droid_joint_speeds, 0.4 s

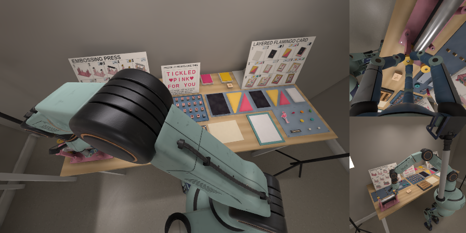R joints -65 42 79 -8 57 71, 233 538 132, -2 0 -100, 100 -4 -2, 16, tips 0 -15 145, 15 4 145, -13 11 146. Torso joints 267. Base. Camera 37 202 694, 47 -7 -88, -14 -99 0

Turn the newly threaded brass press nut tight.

[-0.01, 0.00, 0.00, -0.02, 0.00, 0.48, 0.75, 0.000, 0.000, 0.000, -0.002, 0.004, 0.001, -0.001, -0.004, -0.004, 0.000, 0.000, 0.000, 0.000]
